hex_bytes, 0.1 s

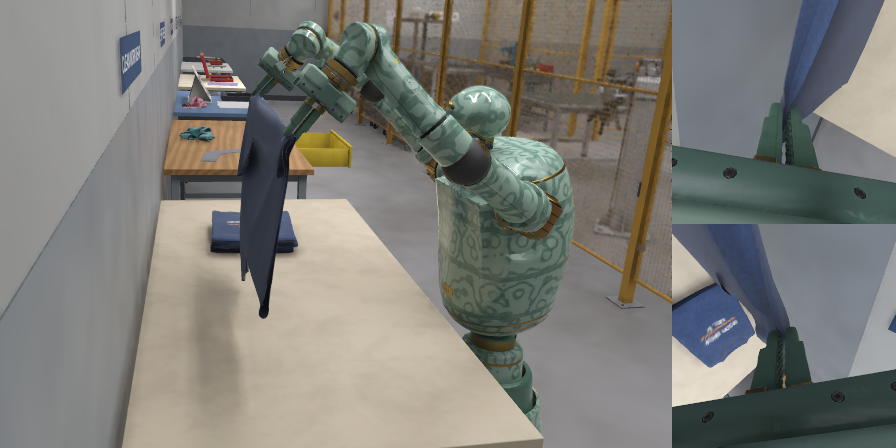R -202 203 1800, -64 71 29, -77 -62 -18, 5. L -71 207 1203, -60 79 -14, 77 62 17, 5. Base. Camera 741, 2 30 95, 100 -5 0

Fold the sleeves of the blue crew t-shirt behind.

80478480A84E7FF7EDFA87FF87B80C7B57F6806F8E800800800
